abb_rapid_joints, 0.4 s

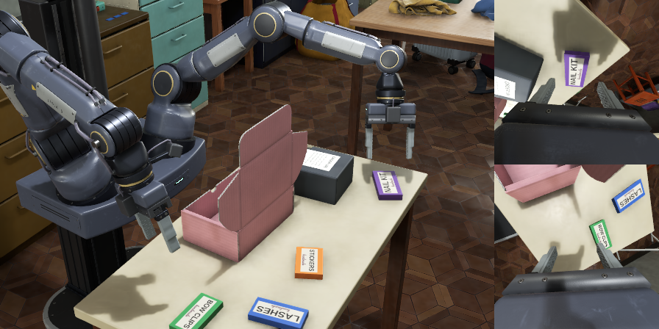R joints 24 15 16 93 -18 56 -80, 494 -326 901, 25 10 -96, 94 -25 22, 78. L joints 3 51 -15 46 14 72 108, 674 275 860, 22 -32 -92, 82 57 0, 83. Torso joints 376. Base. Camera 1189 -976 1594, -52 69 -50, 81 59 -2
T_ROB_R: MoveAbsJ [23.7,15.3,15.7,93.4,-18.2,56.1,-79.7], vmax, fine, tool0;
T_ROB_R: g_MoveTo 78.0;
T_ROB_L: MoveAbsJ [3.1,50.9,-15.1,46.1,14.3,71.6,107.7], vmax, fine, tool0;
T_ROB_L: g_MoveTo 83.0;
Set_torso [375.9];
Set_base [0.0,0.0,0.0];

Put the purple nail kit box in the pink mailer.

T_ROB_R: MoveAbsJ [12.9,28.1,12.7,81.2,-35.5,66.1,-75.0], vmax, fine, tool0;
T_ROB_L: MoveAbsJ [3.1,50.8,-15.1,46.1,14.3,71.6,107.7], vmax, fine, tool0;
Set_base [0.0,0.1,0.0];
